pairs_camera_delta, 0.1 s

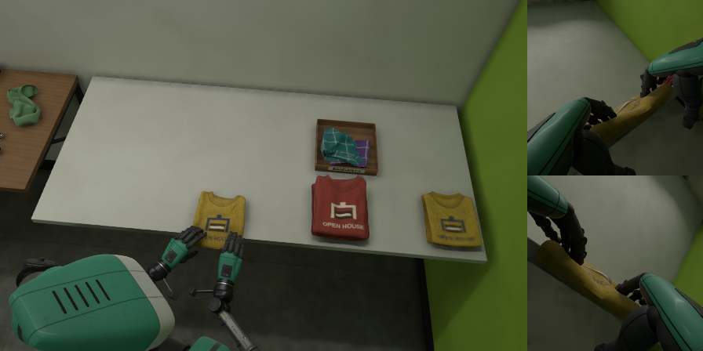R -116 256 1629, 15 -39 91, 12 -91 -41, 86, tips 15 0 124, 21 101 126, 4 102 125, -12 97 121, -27 96 107. L -231 243 1633, 56 -22 80, -37 80 48, 80, tips 15 -1 124, 21 -96 125, 4 -96 125, -13 -95 121, -28 -93 108. Base. Camera 2262, 2 -57 -82

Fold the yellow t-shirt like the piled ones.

R: position x=+2 y=-12 z=-13 rotation rx=+3.1 ry=+0.5 rz=-0.3 grip=-2 thumb thumb_x=+0 thumb_y=+1 thumb_z=+1 index index_x=+0 index_y=+0 index_z=+0 middle middle_x=+0 middle_y=-4 middle_z=+0 ring ring_x=+0 ring_y=-4 ring_z=+0 little little_x=+0 little_y=-2 little_z=+1 | L: position x=+1 y=-10 z=-13 rotation rx=+2.2 ry=+1.7 rz=-1.1 grip=-3 thumb thumb_x=+0 thumb_y=-4 thumb_z=+0 index index_x=+0 index_y=+4 index_z=+0 middle middle_x=+0 middle_y=-2 middle_z=+0 ring ring_x=+0 ring_y=+5 ring_z=+0 little little_x=+0 little_y=+2 little_z=+1 | base forward=+0 left=+0 turn_left=+0.0
